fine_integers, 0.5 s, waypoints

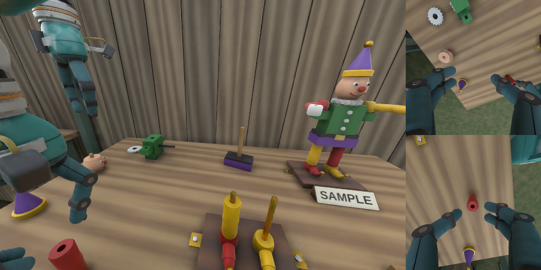R 210 256 884, 0 1 -100, -100 -5 0, 38, tips 0 -28 145, 12 27 146, -12 27 146. L 358 402 1002, 0 0 -100, -26 -97 0, 60, tips 0 39 146, 12 -38 147, -12 -38 146. Base. Head 25 22. Camera 192 39 1058, 84 39 -38, 42 -91 0
21016,25584,88399,-22751,21607,135,3808,0,-2841,14548,1152,2676,14607,-1152,2676,14607,35765,40221,100248,31128,-4070,28,5978,0,3911,14560,1152,-3772,14655,-1151,-3783,14643,0,0,0,4362,3874

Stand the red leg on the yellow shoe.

21459,25718,84642,-22750,21610,135,3847,0,-2857,14517,1151,2711,14615,-1152,2711,14615,35765,40218,100244,31128,-4072,27,6034,0,3959,14553,1151,-3806,14658,-1152,-3811,14644,-7,-6,-4,4342,3873
